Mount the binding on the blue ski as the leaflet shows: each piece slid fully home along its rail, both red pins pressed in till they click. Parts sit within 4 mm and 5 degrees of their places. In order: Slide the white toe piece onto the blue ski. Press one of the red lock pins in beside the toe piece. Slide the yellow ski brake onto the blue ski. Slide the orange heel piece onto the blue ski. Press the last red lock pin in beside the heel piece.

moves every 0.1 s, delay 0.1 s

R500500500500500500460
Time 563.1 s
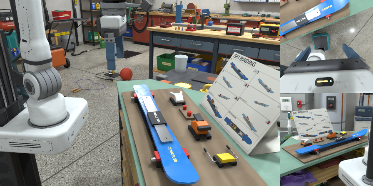C524 R485547412499600500490500400110e408480464

R504503506500502500460
R509508515500505500460
R516515526500509500460
R522521536500513500465
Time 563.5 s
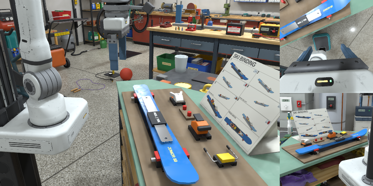C524 R488549416499600500485500401094e408480464

R526524542500516500500
R528525544500516499500
R527525544501516499500
R527525544501516499500
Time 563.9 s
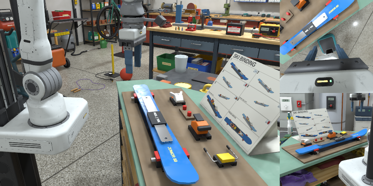C524 R499559433499600500465499406064e412480463

R527525543501516500500
R527525544501516500500
R528525544501516499500
R528525544500516499500
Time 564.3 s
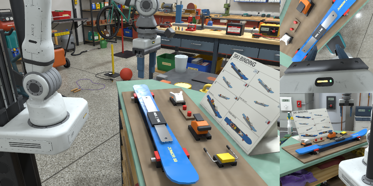C524 R509569451499600500444499417064e421481462

R527525543500516499500
R527526543501516499500
R527526543501516499500
R528526544501516499500
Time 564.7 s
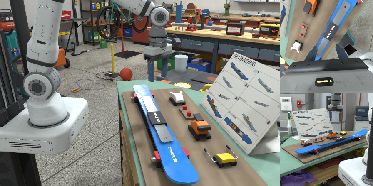C524 R521580468500600500427499432064e433483465

R528526544501516500500
R527526543501516500500
R527527542501515499500
R527527543500515499500
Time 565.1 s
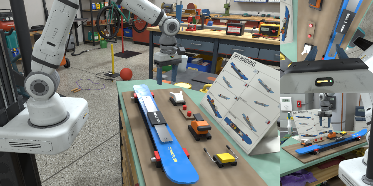C524 R532591486499600500413499450064e448489471

R527528543500516499500
R527528543501516499500
R526529541501515499500
R524529538501514500500
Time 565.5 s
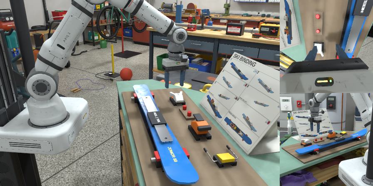C524 R542602503500600500405500470064e462497479

R519527530500511500500
R512522518500506499500
R505513507501503499500
R501506502
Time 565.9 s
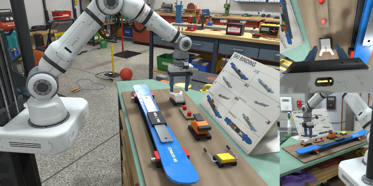C524 R549613514500600499402500483064e472507487

hold
hold
hold
R500510500500499500500
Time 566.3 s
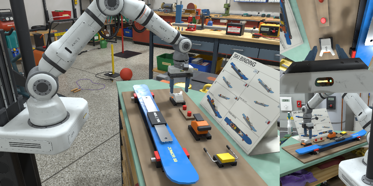C524 R549613514500600500401500484064e473508487

R501520501500498500500
R501525502
R501521501
R500515500
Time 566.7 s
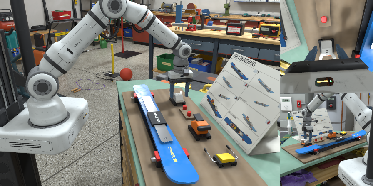C524 R550621515500600500402500482064e476511488

R501510500500500500460
R500505500500500500460
R500503500500500500460
R500500500500500500460
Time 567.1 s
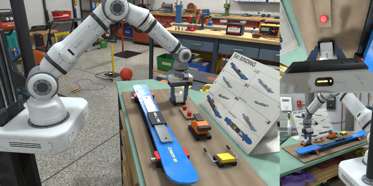C524 R550625515500600500402500482050e478513489

R500500500500500500460
R500500500500500500490
R500500500500500499490
R500500500500500500490
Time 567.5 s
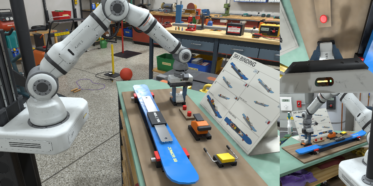C524 R550625515499600500402499482040e478513489

hold
hold
hold
R499488498
R498477493
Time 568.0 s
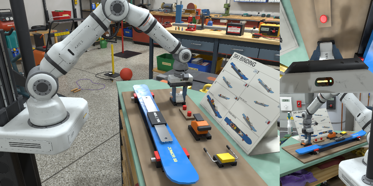C524 R550625515499600500402499482040e478513489

R496469478
R493470462
R491475451
R489480448
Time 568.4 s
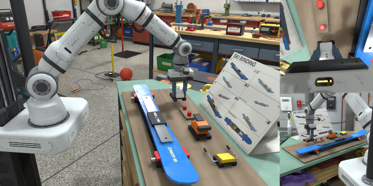C524 R548615506500600500402500482040e473506484

R489484447499500500500
R490487446
R490489445
R490491445
